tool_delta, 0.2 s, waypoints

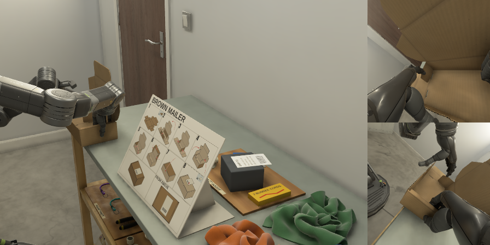R -335 708 1558, -1 100 1, -54 -1 84, 3, tips 16 40 123, 22 58 125, 4 58 125, -12 58 121, -28 56 109. L -460 677 1678, 9 100 0, -37 4 -93, 96, tips 15 37 105, 19 -117 115, 4 -131 109, -13 -130 105, -30 -124 85. Base. Camera 1571, 0 39 92, 100 1 0

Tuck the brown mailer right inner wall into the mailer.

R500500500500500501497t503526487i498484493m501493497r500500500l500499501 L496501481503502518500t500499501i502488493m500501500r500500500l500500500 B500500500
